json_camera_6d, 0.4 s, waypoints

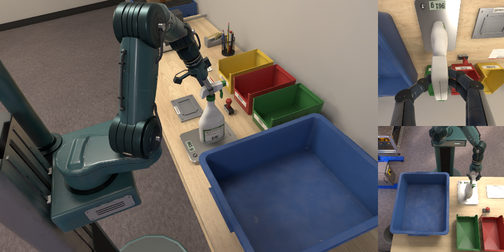R 70 -131 914, 41 56 72, -34 -63 70, 23, tips 0 -20 122, 10 17 123, -10 17 123. Camera 821, -10 -71 -70
{"arm": {"position": [0.070, -0.131, 0.914], "rotation": [-0.844, 0.532, 0.065, -0.344, -0.631, 0.696], "gripper": 0.023, "thumb": [0.000, -0.020, 0.122], "index": [0.010, 0.017, 0.123], "middle": [-0.010, 0.017, 0.123]}}

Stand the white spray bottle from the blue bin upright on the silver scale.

{"arm": {"position": [0.059, -0.146, 0.894], "rotation": [-0.844, 0.532, 0.066, -0.344, -0.632, 0.695], "gripper": 0.069, "thumb": [0.000, -0.046, 0.121], "index": [0.010, 0.041, 0.123], "middle": [-0.010, 0.041, 0.123]}}
